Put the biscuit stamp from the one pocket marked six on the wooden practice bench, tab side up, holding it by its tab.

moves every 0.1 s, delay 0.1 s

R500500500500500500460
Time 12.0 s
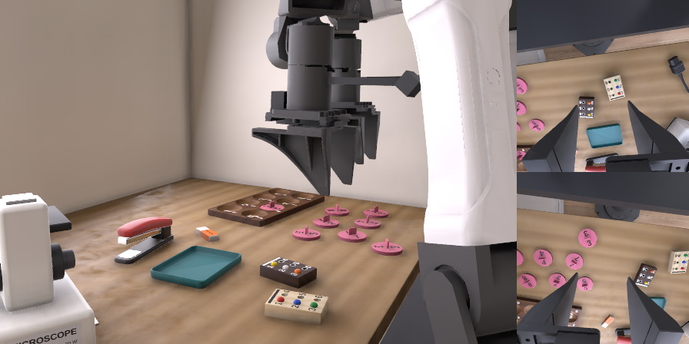C511 R545536460500600499453499412075 L525536408499600500453500412075

R497502504500504500460
R493505510501510499470
R489508517501516499500
R484509524501520500500
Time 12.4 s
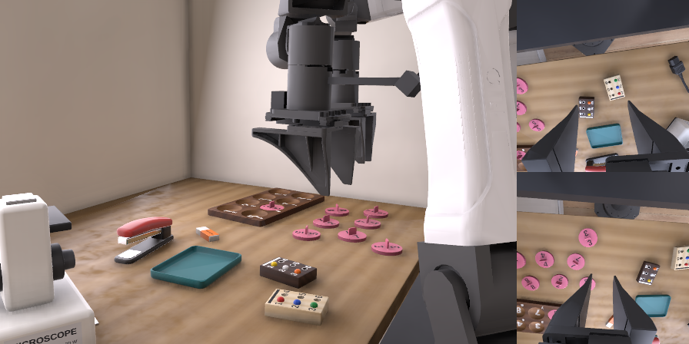C511 R544537463500600500446500416032 L525536408499600500453500412075

R482509528501521501500
R481509531501520501500
R480510533501520500500
R479510533501521500500
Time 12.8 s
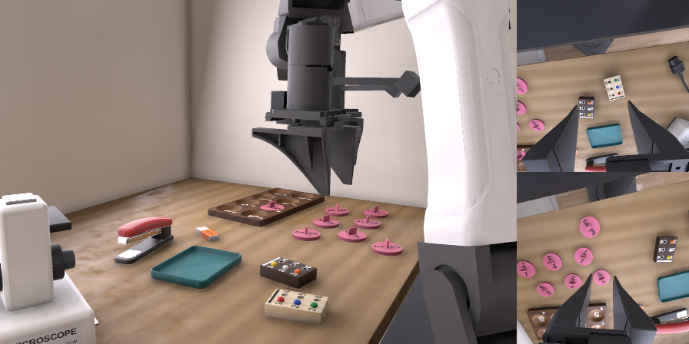C511 R538541473500600500426500433032 L525536408499600500453500412075

R479510532502521501500
R480510533502521501500
R480511533501521500500
R480512533501521500500
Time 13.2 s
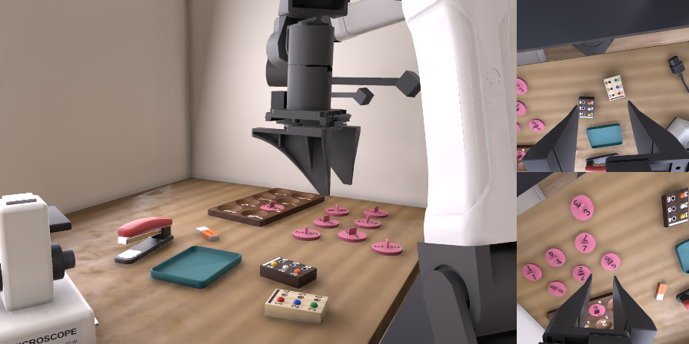C511 R530545486500600502409501459032 L525536408499600500453500412075

R481512532501521500500
R482511532501521500500
R483511533501520500500
R484512534501520500500
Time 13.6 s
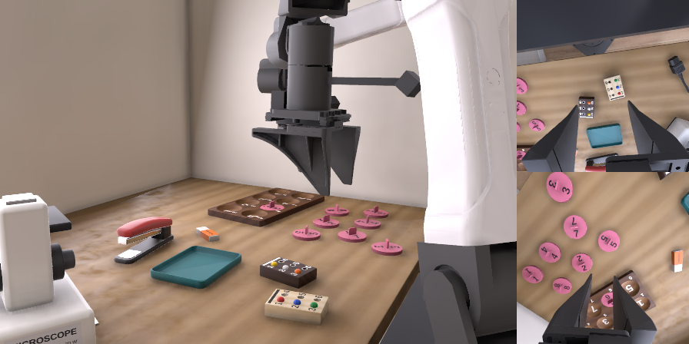C511 R522549498500600503401500485032 L525536408499600500453500412075

R484514533501521499500
R484515532501521499500
R483516531501521499500
R484517531501521499500
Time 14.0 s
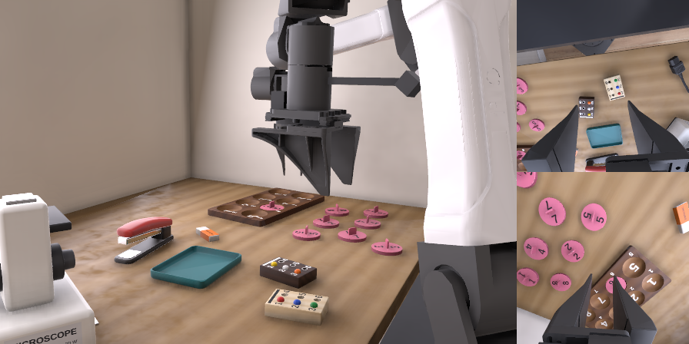C511 R515553510500600504401500512032 L525536408499600500453500412075

R484518531501521499500
R486520530500521499500
R488521528500521499500
R491522524501521499500
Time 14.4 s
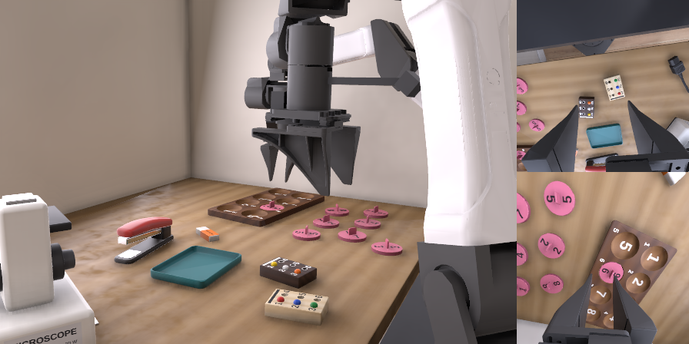C511 R509560521501600505408499539032 L525536408499600500453500412075

R494521517501519499500
R496519511500517499500
R498514507500512499500
hold
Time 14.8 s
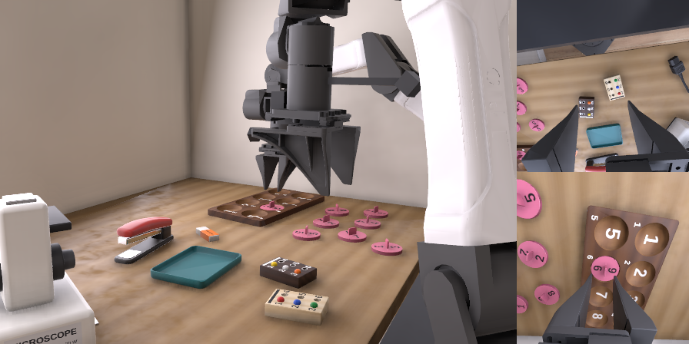C511 R507565525503600505418499558032 L525536408499600500453500412075

R501507503
hold
hold
R503511503
R504518505
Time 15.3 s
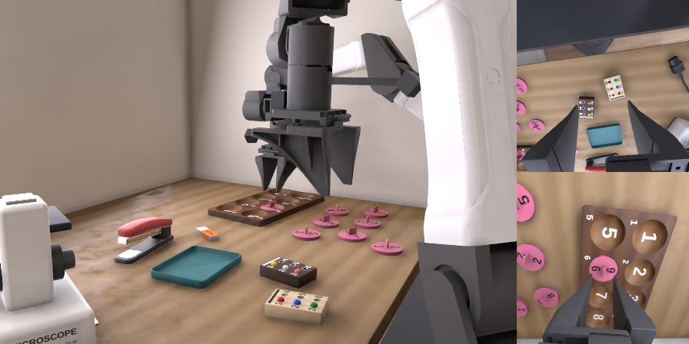C511 R506566525502600505419499559032 L525536408499600500453500412075

R505523505499500498500
R505525503
R504523502
R503519501
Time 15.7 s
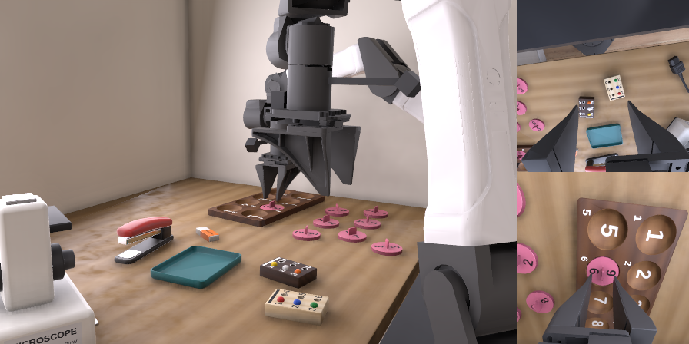C511 R507571526503600505419499559032 L525536408499600500453500412075

R503514501
hold
hold
hold
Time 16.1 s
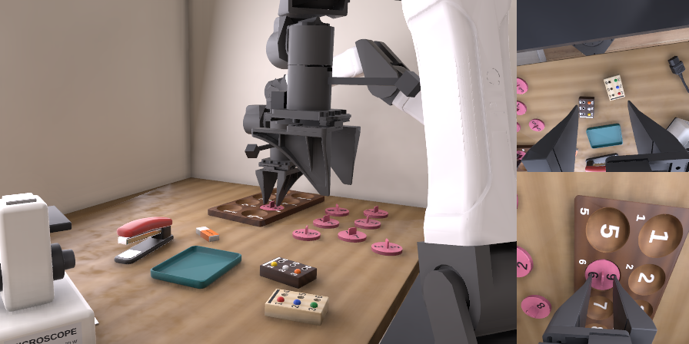C511 R507574526502600505419499559032 L525536408499600500453500412075

R503506501500500499468
R503504501
hold
hold
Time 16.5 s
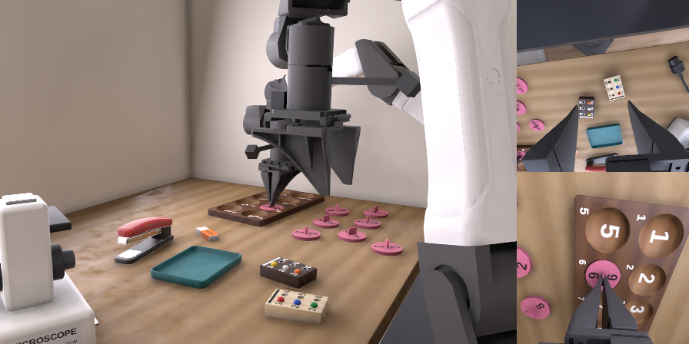C511 R507574526502600505419499559002 L525536408499600500453500412075

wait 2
R501493501500500500500
R500483501501500501500
R498475501
R496471500
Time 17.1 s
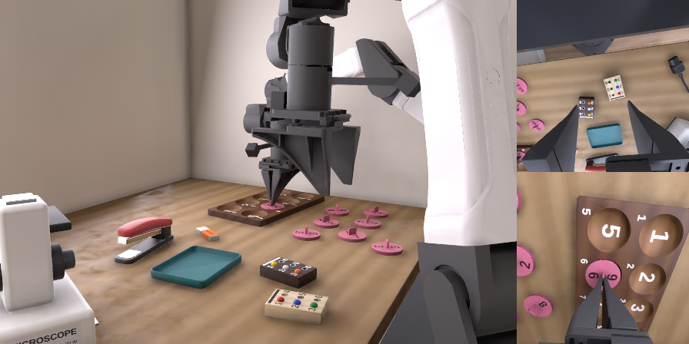C511 R507571526503600505419500558002 L525536408499600500453500412075

R495469498
R496474495
R496480495
R496486497
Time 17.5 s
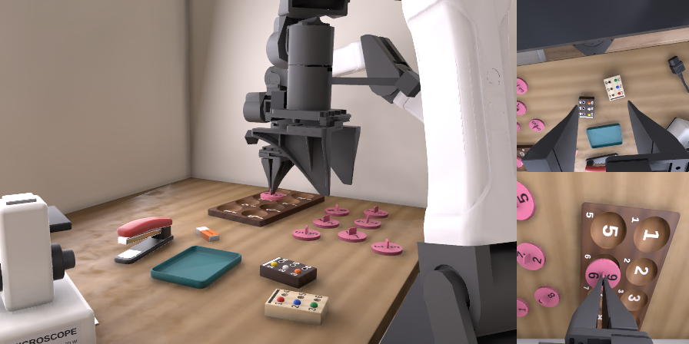C511 R507565525503600505419500559002 L525536408499600500453500412075

hold
hold
R495490489501499502500
R493489476501498502500
R492490462501497502500
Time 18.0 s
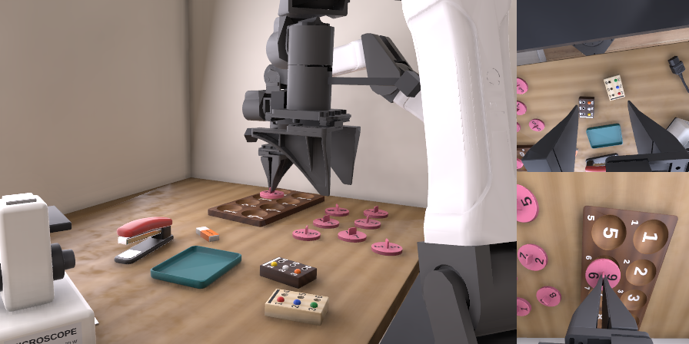C511 R506564522503600505418499558002 L525536408499600500453500412075

R490492453501496502500
R490494449500496502500
R490497448500497502500
R490500449501497502500
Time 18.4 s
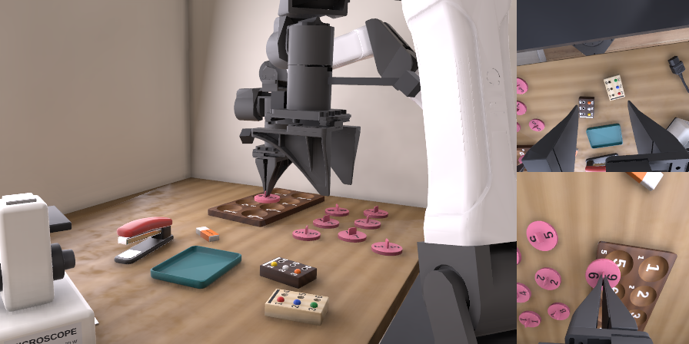C511 R503563506502600505416499554002 L525536408499600500453500412075

R490505451501497501500
R493516458500497500500
R497526468500497499500
R500527479500496499500
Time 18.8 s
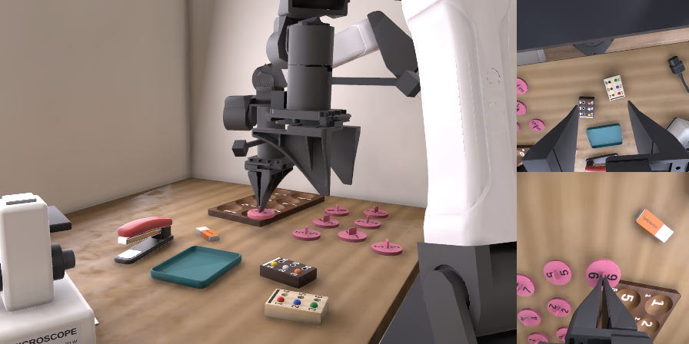C511 R500569486502600505413499550002 L525536408499600500453500412075

R500524489
R502522494500498499500
R504519497
R504514498
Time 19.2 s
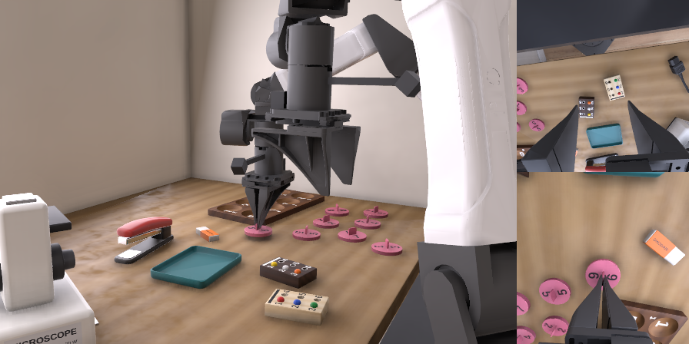C511 R499574483500600506412497547002 L525536408499600500453500412075

hold
hold
R502507499500499499530
R502505500
hold
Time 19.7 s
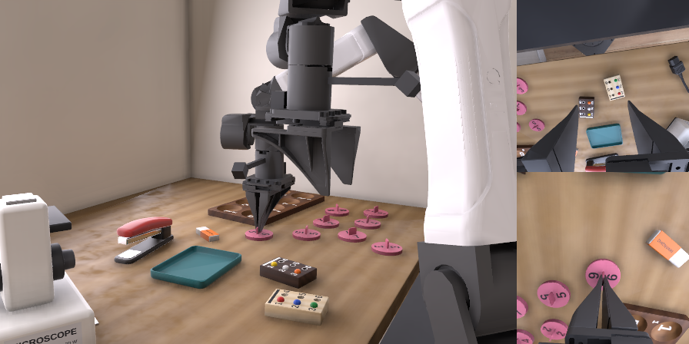C511 R499575483500600505412498547019 L525536408499600500453500412075

hold
R502505499500500499500
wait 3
R500487499500500500500
R500469499500500501500
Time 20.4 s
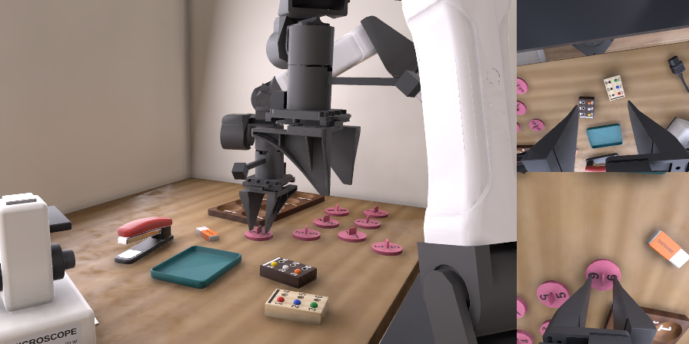C511 R499575483500600505412498547032 L525536408499600500453500412075

R502452501
R504443501501501504500
R507446499501500504500
R509459499
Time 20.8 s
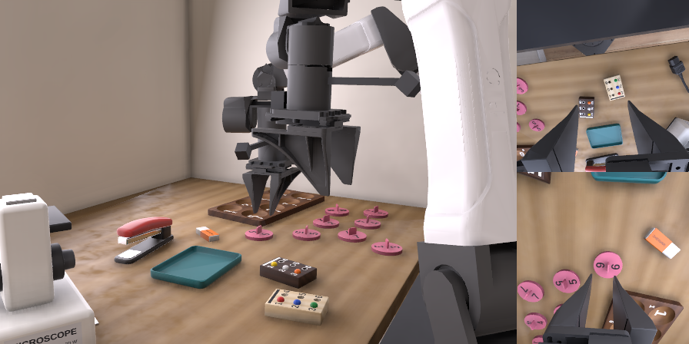C511 R502563483502600505412499548032 L525536408499600500453500412075

R506476500
R502487500
hold
hold
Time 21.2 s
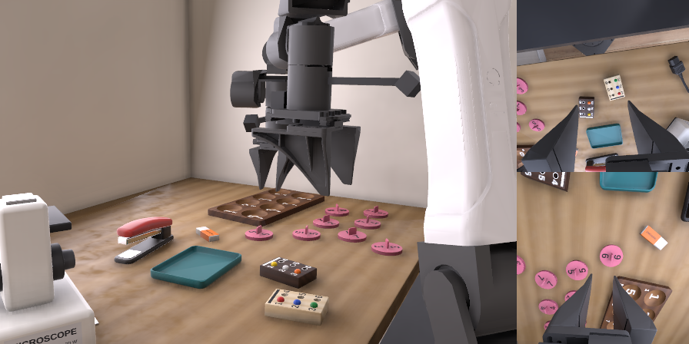C511 R504554482500600505412498548032 L525536408499600500453500412075

hold
R500493501
hold
hold
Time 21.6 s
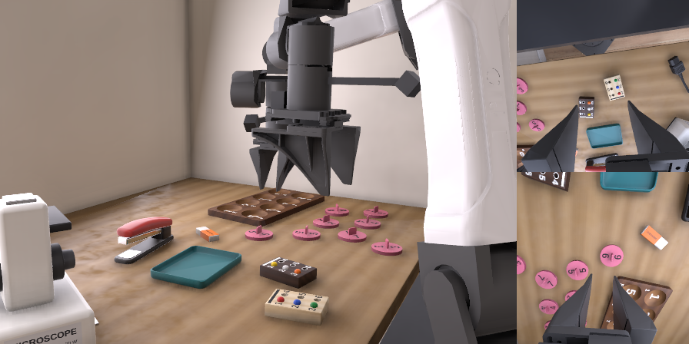C511 R504554482500600505412498548032 L525536408499600500453500412075

hold
hold
hold
hold
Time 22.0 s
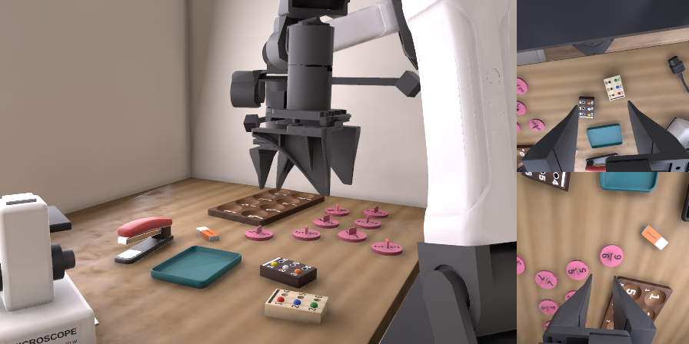C511 R504554482500600505412498548032 L525536408499600500453500412075

done
